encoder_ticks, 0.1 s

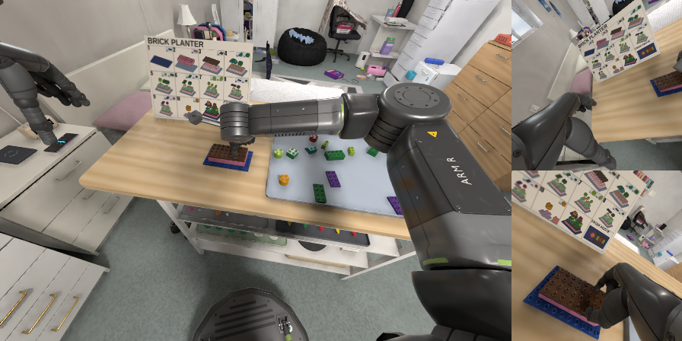R joints 108 22 -102 97 55 -81 105, 590 -52 49, 9 8 -99, 93 -37 6, 22, tips 15 19 124, 15 69 125, 7 44 65, -10 42 58, -21 41 53. L joints 98 50 -43 109 71 -110 46, 494 260 263, 0 -1 -100, -100 0 0, 96, tips 15 12 123, 21 -106 124, 4 -106 125, -13 -107 122, -28 -104 102. Torso joints 174. Base. Head -11 40. Camera 160 -16 450, 62 -15 -77, -20 -98 4
3279,2296,890,3154,2676,1124,3238,22,15,19,124,15,69,125,7,44,65,-10,42,58,-21,41,53,3161,2619,1556,3292,2856,791,2570,96,15,12,123,21,-106,124,4,-106,125,-13,-107,122,-28,-104,102,174,0,0,2048,1917,2505

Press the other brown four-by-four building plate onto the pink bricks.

3265,2295,880,3154,2665,1133,3241,7,15,35,122,17,54,122,7,45,63,-11,43,56,-21,42,51,3164,2617,1556,3288,2856,790,2568,96,15,12,123,21,-106,124,4,-106,125,-13,-107,122,-28,-104,102,172,0,0,2048,1919,2505
